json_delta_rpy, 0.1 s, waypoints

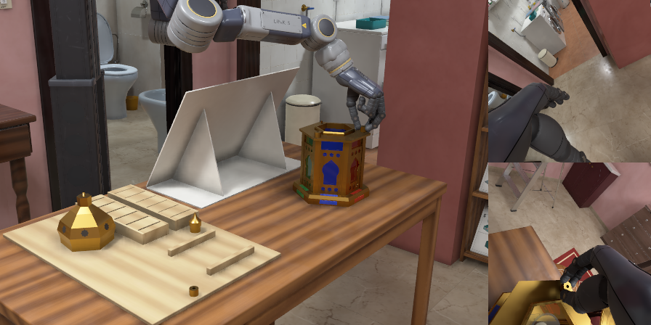R 597 -274 178, 0 0 -100, 97 -25 0, 7, tips 13 36 124, 24 57 125, 7 59 125, -11 43 56, -22 42 51. L 243 548 355, 0 0 -100, -50 -86 0, 96, tips 15 12 123, 21 -106 124, 4 -106 125, -13 -107 122, -28 -104 102. Base. Camera 283 -1621 553, 3 94 -33, 100 -3 1

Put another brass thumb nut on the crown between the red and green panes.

{"right": {"position": {"x": 0.5, "y": -0.3, "z": 0.3}, "rotation": {"roll": -0.4, "pitch": 0.0, "yaw": -28.6}, "grip": 0.00, "thumb": {"thumb_x": 3.2, "thumb_y": 11.1, "thumb_z": -3.2}, "index": {"index_x": -1.0, "index_y": -3.9, "index_z": -1.3}, "middle": {"middle_x": -0.3, "middle_y": -5.5, "middle_z": -2.3}, "ring": {"ring_x": -0.2, "ring_y": 0.3, "ring_z": -0.1}, "little": {"little_x": 0.4, "little_y": 0.0, "little_z": -0.1}}, "left": {"position": {"x": 0.0, "y": 0.3, "z": -0.1}, "rotation": {"roll": 0.5, "pitch": 0.1, "yaw": -0.5}}, "base": {"forward": 0.1, "left": -0.1, "turn_left": 0.0}}
